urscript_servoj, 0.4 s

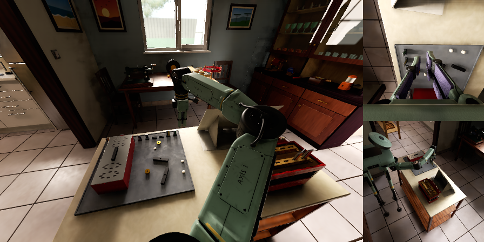R joints 52 111 -86 82 -70 97 118, 780 -83 179, -1 0 -100, -100 -7 1, 14. Torso joints 615. Base. Camera 243 -11 571, 81 -11 -58, -13 -99 0
servoj([0.9039, 1.9310, -1.5032, 1.4294, -1.2206, 1.6921, 2.0590])
rq_move(225)
set_torso([0.615])
set_base([0.000, 0.000, 0.0000])

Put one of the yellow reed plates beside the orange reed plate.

servoj([0.6342, 1.8475, -1.6175, 1.1982, -1.2998, 1.6279, 2.0665])
set_base([0.000, 0.000, -0.0001])
